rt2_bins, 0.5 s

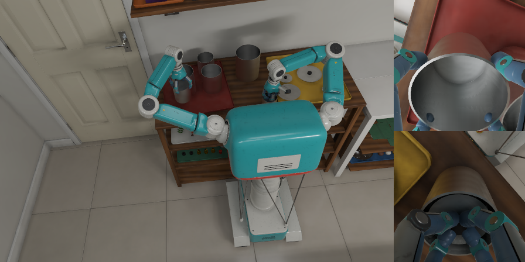R 313 -54 81, 5 4 -100, 0 100 4, 8, tips 0 -9 122, 9 0 122, 0 12 122, -14 0 123. L 379 419 186, 0 0 -100, 34 94 0, 84, tips 0 49 123, 49 0 123, 0 -49 123, -49 0 123. Base. Camera -740 289 1267, 60 5 -80, -6 -99 -11

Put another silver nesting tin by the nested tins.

0 128 128 128 128 128 128 255 128 117 140 140 128 146 128 141 147 115 128 147 130 109 127 128 128 128 114 128 128 128 128 128 128 128 128 128 128 128 128 128 128 128
